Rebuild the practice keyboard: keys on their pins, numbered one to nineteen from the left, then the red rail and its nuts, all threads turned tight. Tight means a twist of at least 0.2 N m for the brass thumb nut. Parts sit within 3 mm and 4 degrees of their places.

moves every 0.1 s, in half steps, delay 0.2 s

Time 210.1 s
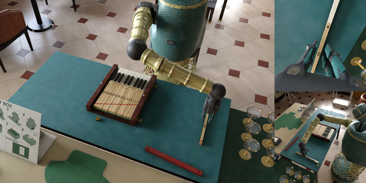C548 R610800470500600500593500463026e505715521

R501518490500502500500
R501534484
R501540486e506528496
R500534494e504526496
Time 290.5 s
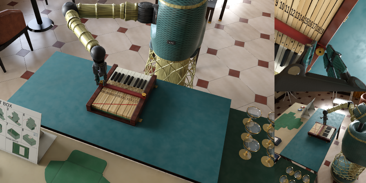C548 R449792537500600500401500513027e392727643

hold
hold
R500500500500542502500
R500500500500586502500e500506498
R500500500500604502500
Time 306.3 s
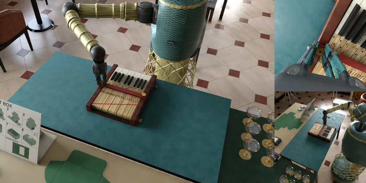C548 R449792537501600500591499460023e392727643

R500498500500604502500
R500498500502602502500e498502500
R500498500502604502500
R500498500500604502500
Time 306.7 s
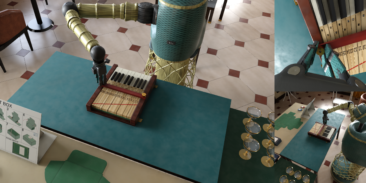C548 R449792537501600500545499411023e392727643

R500498500500602502500
R500498500500604502500e500500500
R500498500500602502511
R500498500500572502500
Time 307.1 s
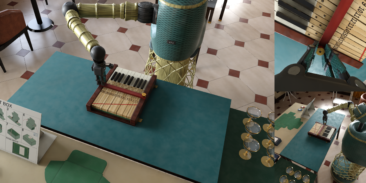C548 R449792537501600500460500408023e392727643

hold
R502498500500506500500
R502498500500498500500
R500498500500468500500e500504500
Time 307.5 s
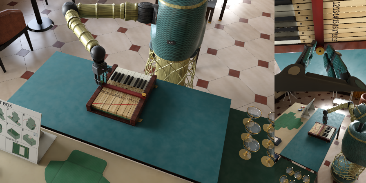C548 R449792537500600500433500426034e392726643

R502500500500428500500
R502500500500404500500
R502500500500396500500e500504500
R502498500500396500500
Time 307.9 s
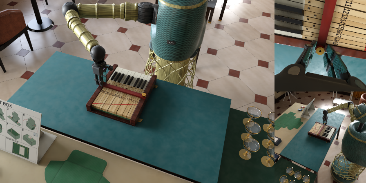C548 R449792537500600500472500404034e392727643

R500500500502396500500
R500498500502396500500e500500496
R502498498500398498500
R502500500500398498500
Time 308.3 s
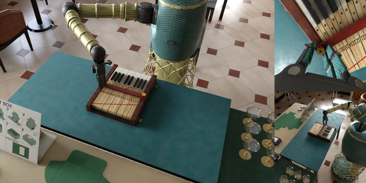C548 R449792537500600500548500412034e392727642

R500500500500398500500e500502500
R502500500500398500500
R502500500502396500500
R502498500502396500500e498502500
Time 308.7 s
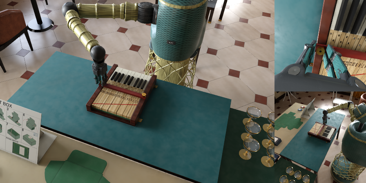C548 R449792537500600500596500471034e392727643

R500498500500396500500
R500500500500398498500
R502498500500398498500
R502498500500396500500e500504500
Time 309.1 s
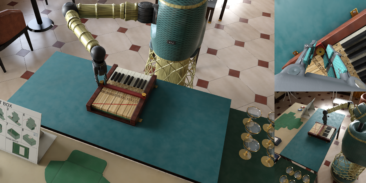C548 R449792537500600500592500538034e392727642

R502500500500398500500
R500500500500398500500
R500498500500398500500
R502500500502396500500e498504502
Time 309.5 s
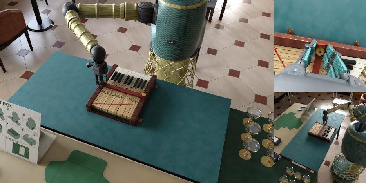C548 R449792537500600500539500592034e392727642

R502500500500396498500
R500500500500398498500
R500498500500398500500
R502498500500398500500e500502500
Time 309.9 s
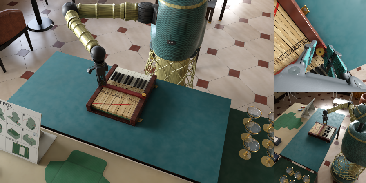C548 R449792537500600500454500589034e392727643

R502498498500398500500
R502500500500396500500
R502500500500416500500e500502500
R502498500500458500500
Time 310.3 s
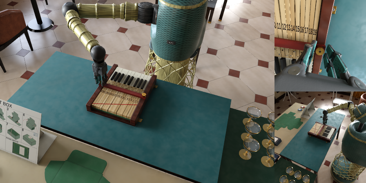C548 R449792537500600500408500540034e392727643

hold
R500500500
R500500500502500500481
hold
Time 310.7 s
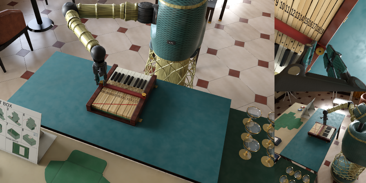C548 R449792537500600499401500512034e392727643

R502500500500500500500
hold
hold
hold
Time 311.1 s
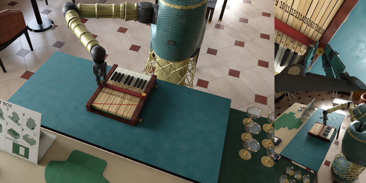C548 R449792537500600500401500512023e392727642

R500500500500542500500
R500500500500586500500
R500500500500600502500e500502498
R500500500500602502500
R500500500500600502500
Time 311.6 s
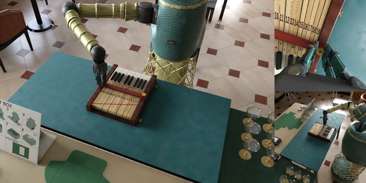C548 R449792537500600500414500550023e392727642

R500500500500600502500e500502498
R500500500500600502500
R500500500500600502500
R500500500500600502500e500504498
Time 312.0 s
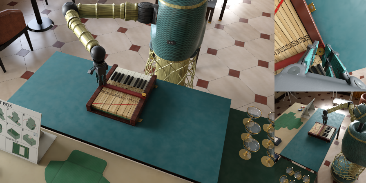C548 R449792537500600500472500596023e392727642

R500498500500602502500
R500498500500600502500
R500498500500600502500
R500498500500600502500e500502500
